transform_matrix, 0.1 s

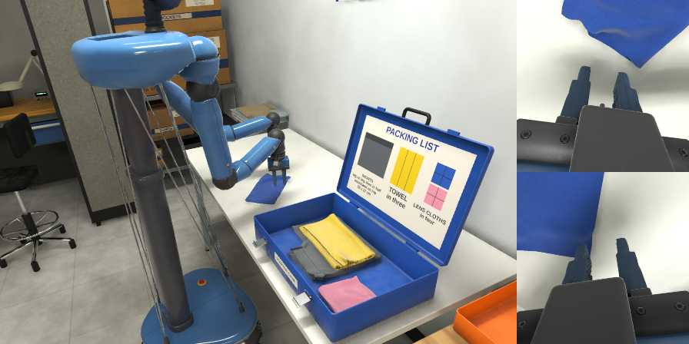R 434 -150 86, 2 -1 -100, 85 -53 2, 32. L 577 62 87, 3 -1 -100, -85 52 -3, 30. Base. Camera -447 -1327 850, 49 76 -43, 82 -57 -7
right matrix: 0.529 0.848 0.022 0.434 0.849 -0.529 -0.010 -0.150 0.003 0.024 -1.000 0.086; gripper: 0.032
left matrix: -0.524 -0.852 0.027 0.577 -0.852 0.523 -0.012 0.062 -0.004 -0.030 -1.000 0.087; gripper: 0.030
base: 0.000 0.000 0.000

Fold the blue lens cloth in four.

right matrix: 0.422 0.907 0.023 0.431 0.907 -0.421 -0.007 -0.155 0.003 0.024 -1.000 0.086; gripper: 0.033
left matrix: -0.416 -0.909 0.028 0.552 -0.909 0.416 -0.009 0.061 -0.004 -0.029 -1.000 0.087; gripper: 0.033
